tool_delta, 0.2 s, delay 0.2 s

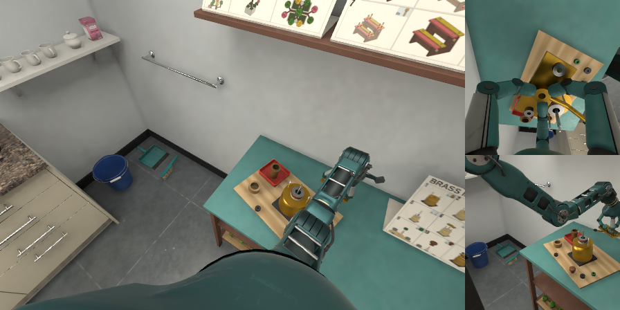R 410 698 390, 0 100 0, -83 0 -56, 22, tips 0 -20 135, 16 9 134, -17 10 135. Base. Camera 918, 0 78 62, 100 0 0

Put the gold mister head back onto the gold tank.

R448561471499500494485t500513491i482490485m518490484 B500500500
